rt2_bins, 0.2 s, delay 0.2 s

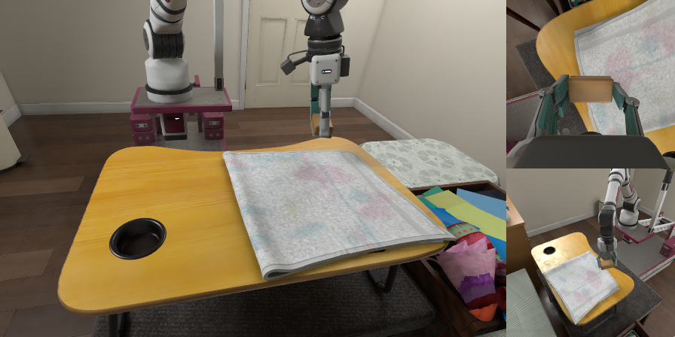R 881 354 352, 5 17 -98, 95 -31 0, 69. Camera 1389 65 600, -79 21 -57, 22 97 6

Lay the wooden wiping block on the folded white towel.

0 159 119 118 128 128 128 128
